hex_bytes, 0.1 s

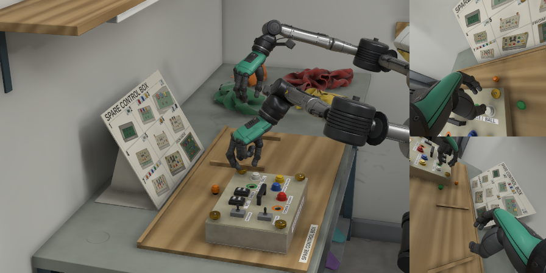R 131 712 2038, 0 100 1, -77 1 -63, 37, tips 15 21 124, 23 72 125, 6 73 125, -10 40 66, -21 39 60. L 97 775 1671, 1 100 0, 98 -1 22, 32, tips 15 -23 125, 24 -70 125, 7 -70 126, -10 -40 66, -22 -39 60. Base. Camera 898, -1 38 92, 100 2 0

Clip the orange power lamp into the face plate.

8008008008008008009DC80080080080080080080080080080080080080080080088174C80E800802792A69800800800800800800800800800800800800800800800800800800
